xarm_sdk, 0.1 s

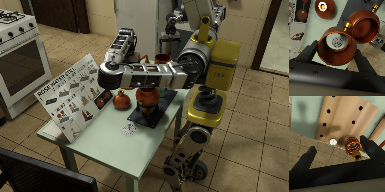R 300 -380 173, 0 0 -100, 85 52 0, 108. L 349 131 276, 1 0 -100, -99 -14 -1, 87. Base. Camera -114 1033 945, 30 -72 -62, -92 -39 0
right.set_servo_cartesian([299.8, -380.2, 173.2, 179.8, 0.1, 121.3])
right.set_gripper_position(836)
left.set_servo_cartesian([348.6, 130.8, 276.2, -179.7, -0.2, -82.1])
left.set_gripper_position(672)
base.move(0.0, 0.0, 0.0)

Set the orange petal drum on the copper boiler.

right.set_servo_cartesian([299.8, -380.3, 172.9, 179.7, 0.0, 121.3])
left.set_servo_cartesian([305.9, 102.2, 283.5, -180.0, -0.2, -82.1])
left.set_gripper_position(595)
base.move(-0.1, 0.0, 0.0)
